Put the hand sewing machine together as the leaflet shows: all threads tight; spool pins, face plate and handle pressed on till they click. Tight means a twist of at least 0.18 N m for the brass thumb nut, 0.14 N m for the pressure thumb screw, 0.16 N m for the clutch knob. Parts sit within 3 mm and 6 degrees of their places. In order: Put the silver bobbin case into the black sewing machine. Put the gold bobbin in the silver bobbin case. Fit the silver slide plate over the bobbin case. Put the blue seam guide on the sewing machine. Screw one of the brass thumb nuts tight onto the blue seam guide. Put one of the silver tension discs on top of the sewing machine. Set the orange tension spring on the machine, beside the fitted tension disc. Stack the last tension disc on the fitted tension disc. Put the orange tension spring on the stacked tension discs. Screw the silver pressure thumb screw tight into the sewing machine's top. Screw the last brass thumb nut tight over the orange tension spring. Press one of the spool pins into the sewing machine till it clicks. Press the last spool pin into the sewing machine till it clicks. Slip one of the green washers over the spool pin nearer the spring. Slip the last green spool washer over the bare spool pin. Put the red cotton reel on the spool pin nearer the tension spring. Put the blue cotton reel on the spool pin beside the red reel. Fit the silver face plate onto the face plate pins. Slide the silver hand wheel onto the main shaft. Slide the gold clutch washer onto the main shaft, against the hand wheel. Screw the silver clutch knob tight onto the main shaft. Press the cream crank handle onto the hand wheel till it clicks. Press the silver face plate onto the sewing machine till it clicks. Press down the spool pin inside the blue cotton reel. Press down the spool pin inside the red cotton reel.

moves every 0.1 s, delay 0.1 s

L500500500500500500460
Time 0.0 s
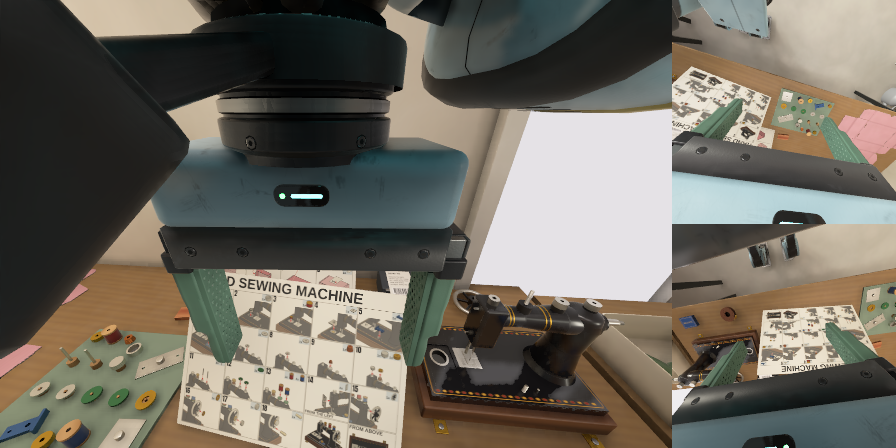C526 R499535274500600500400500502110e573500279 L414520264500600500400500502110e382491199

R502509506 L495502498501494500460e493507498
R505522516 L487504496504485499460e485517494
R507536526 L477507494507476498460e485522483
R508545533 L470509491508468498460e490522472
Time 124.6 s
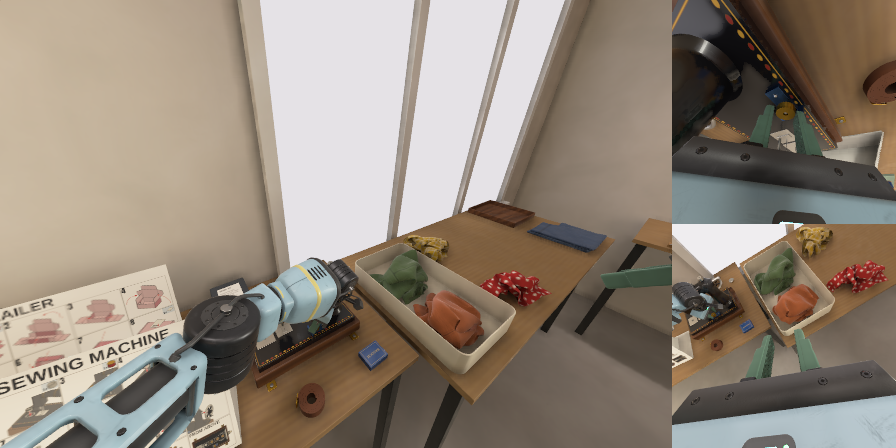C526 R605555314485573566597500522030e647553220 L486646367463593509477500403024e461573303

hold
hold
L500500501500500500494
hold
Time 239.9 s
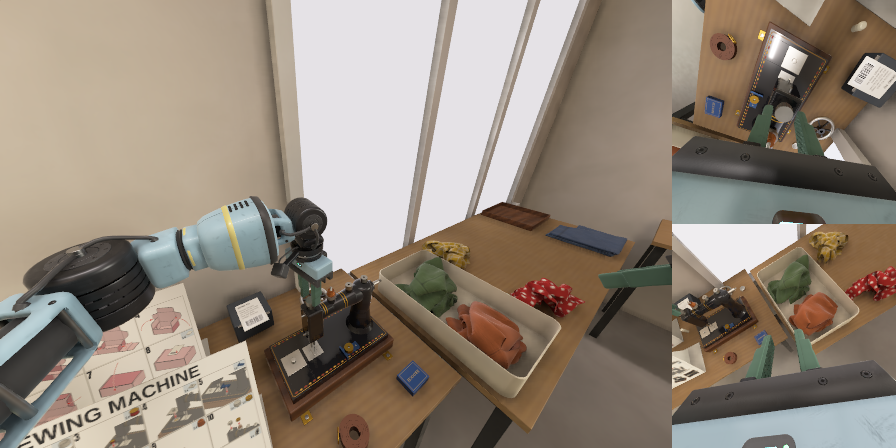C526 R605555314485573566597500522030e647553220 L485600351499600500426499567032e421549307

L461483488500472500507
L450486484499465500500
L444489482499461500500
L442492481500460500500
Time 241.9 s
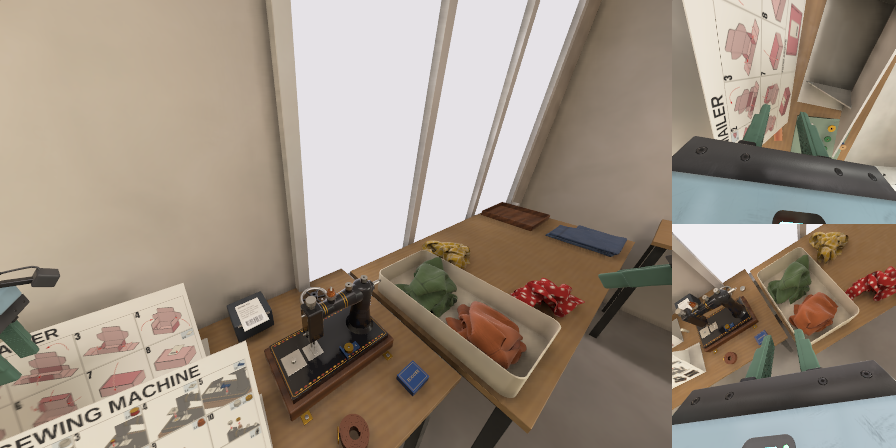C526 R605555314485573566597500522030e648553220 L367596306500600500551500414039e355552233

L452514467499462501500
L454516465500463501500
L456518462500463501500
L458520461500462500500e505505469
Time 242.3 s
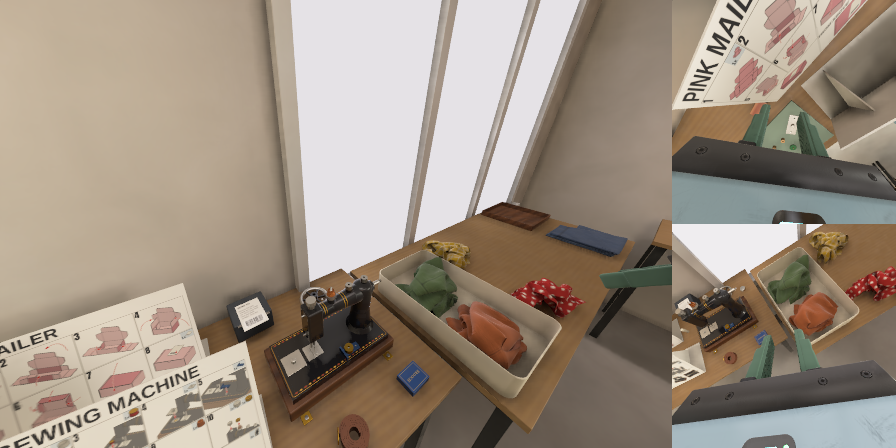C526 R605555314485573566597500522030e648553220 L346603291500600499590500457039e355554216

L459522460501462500500e506506471
L462524459501463501500e507505472
L463526457500462501500e507504476
L465525458500462500500e507504479
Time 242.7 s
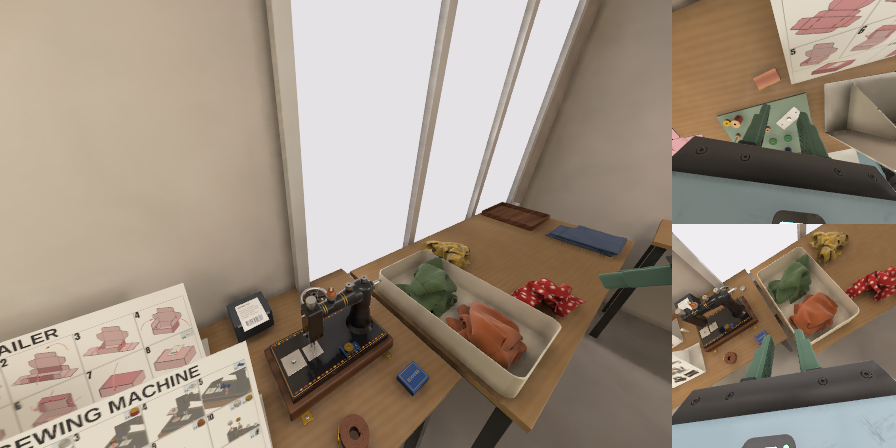C526 R605555314485573566597500522030e648553220 L328613273500600500599500515039e358556203

L467527457500463500500e507505481
L468529457500463501500e507505483
L469531457500462501500e505506489
L470531458500462500500e504508493
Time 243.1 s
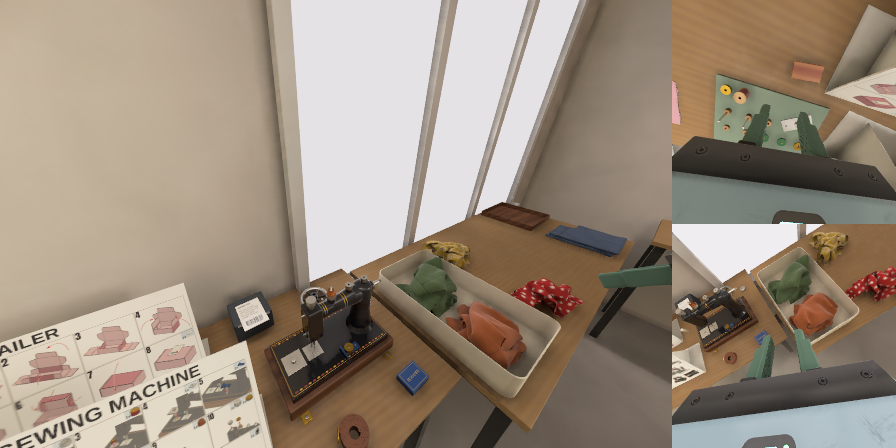C526 R605555314485573566597500522030e648553220 L311627252500600500569500572039e361559194

L471533458500462500500e502510497
L472535459500462501500e501512501
L475537461500464501500e500514505
L478538467500466500500e499518512
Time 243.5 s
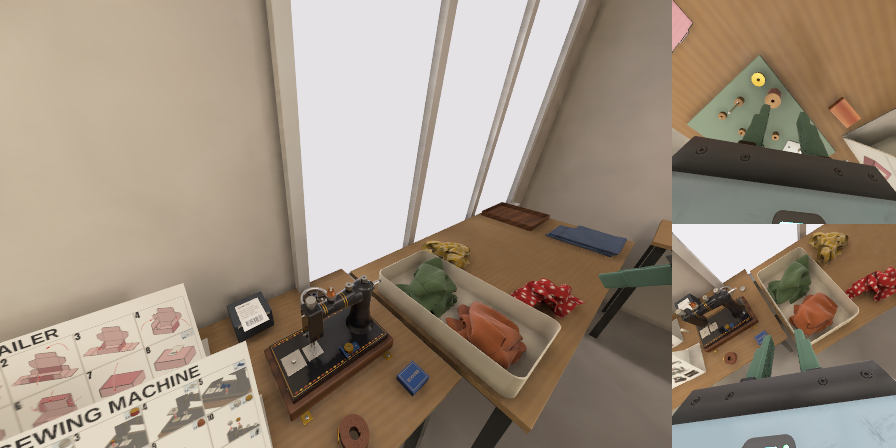C526 R605556314485573566597500522030e648553220 L299643233500600500518500598039e362564194

L483536475500470500500
L489532485500476501500
L494522493500485501500
L498509498500494500500
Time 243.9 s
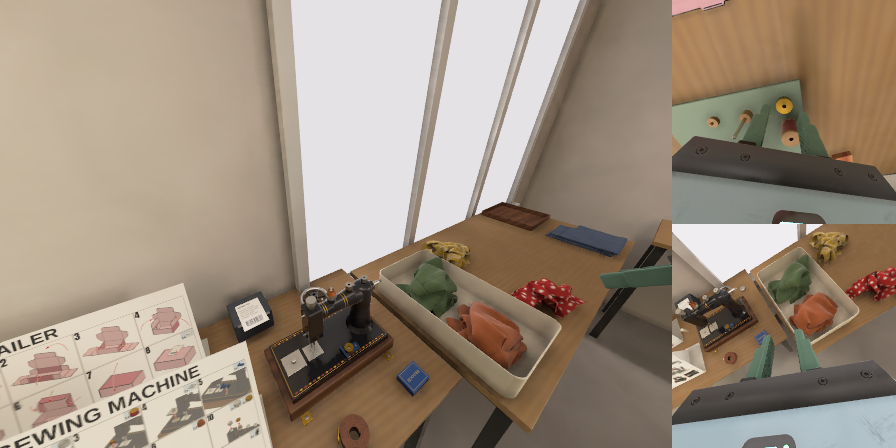C526 R605555314485573566597500522030e648553220 L293656226500600500481499598039e361572201

hold
hold
hold
L500509500
L500517501499501500500
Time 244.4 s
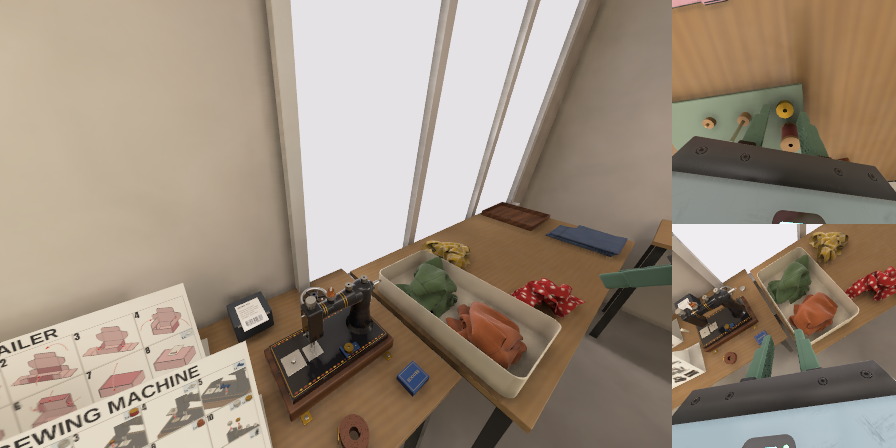C526 R605555314485573566597500522030e648553220 L293657226500600500480500598039e361573202

L500514502e503514507
L500506501e502509502
Le501504500
hold
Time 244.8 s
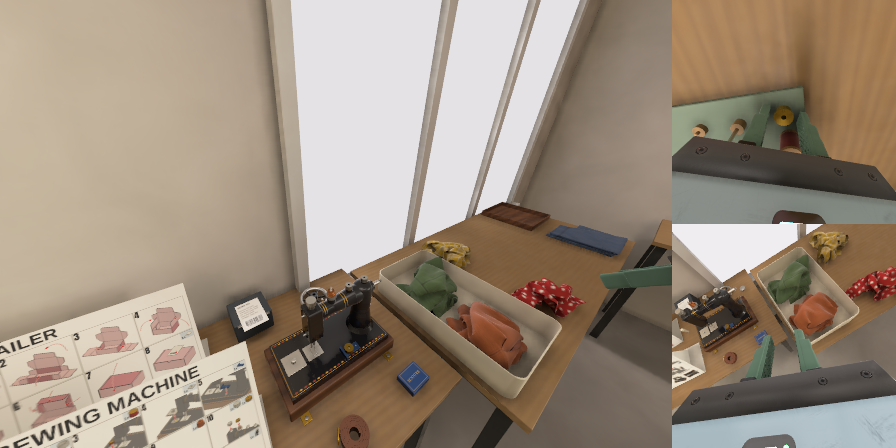C526 R605555314485573566597500522030e648553219 L293662226500600499481501598039e361577203

L500500500
L500501500500500500478
hold
hold
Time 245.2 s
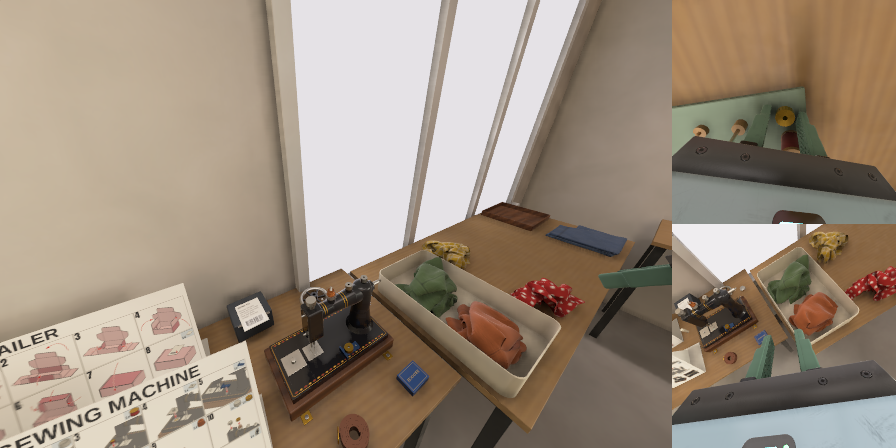C526 R605555314485573566597500522030e648553220 L293662226500600500481500598024e361577204

hold
hold
hold
L499490501500500500490
L499478502
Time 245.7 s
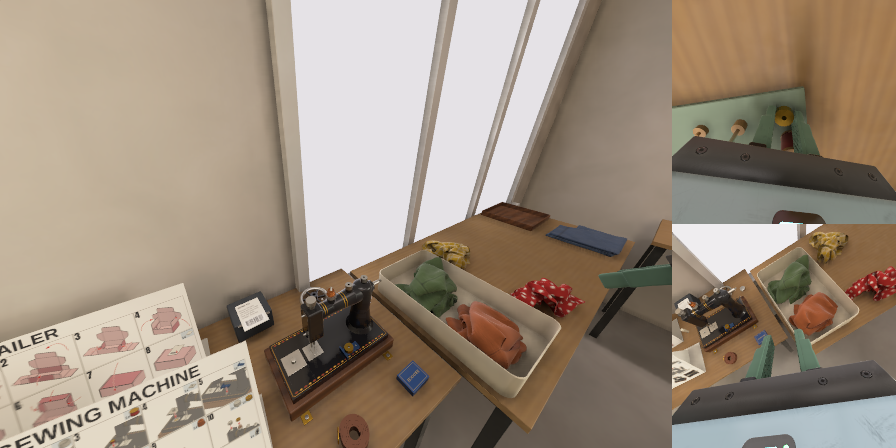C526 R605555314485573566597500522030e648553220 L293661226500600500481500598024e361576203

L498468506
L498462513
L504458525e497481494
L512457535500501500500e500484492
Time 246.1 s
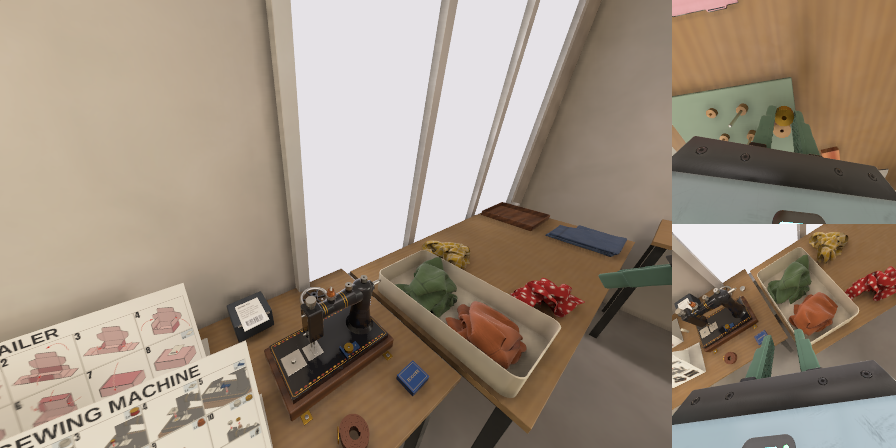C526 R605555314485573566597500522030e648553220 L293647231500600500481500598024e360569201

L520460540e501485492
L527465541500501500500e500488495
L532469542e499491498
L535472543500501499500e499494501
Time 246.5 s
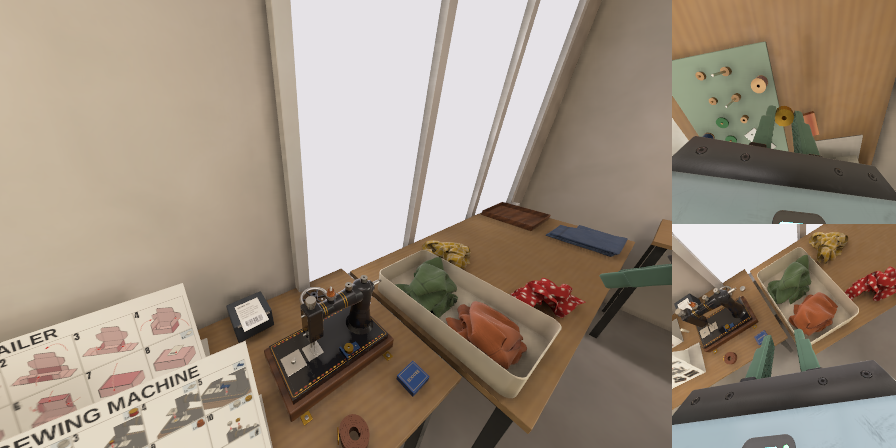C526 R605555314485573566597500522030e648553220 L305628250499600500483500598024e360562197

L537475542e498494504
L539477542e497496508
L541479541500501499500e496497512
L542480541e495497515
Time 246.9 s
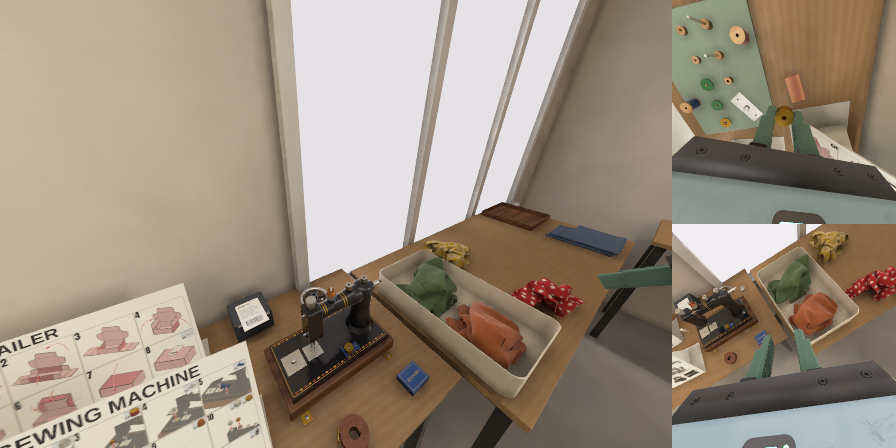C526 R605555314485573566597500522030e648553220 L322618268499600500484500599024e359560200

L543482540500501500500e494497519
L545482539e494496521
L546484538e494495525
L546485538500501499500e494494529
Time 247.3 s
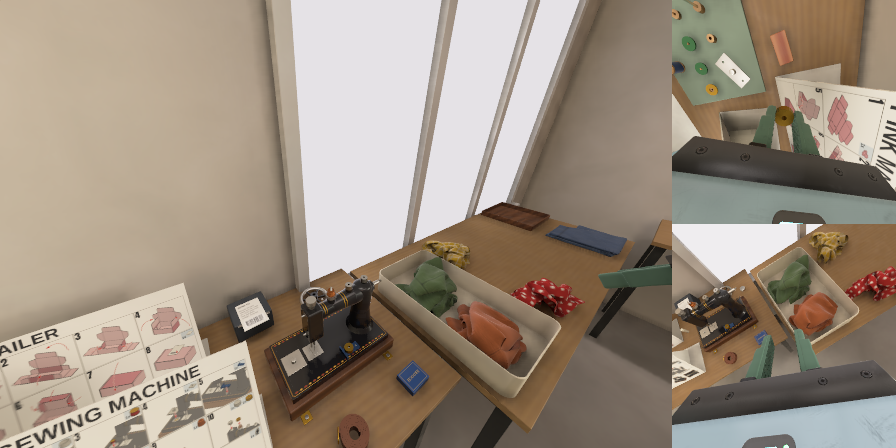C526 R605555314485573566597500522030e648553220 L342610286499600499484500599024e356558209

L546486537e495493532
L547486536e496492535
L549488535
L550486536501501499500
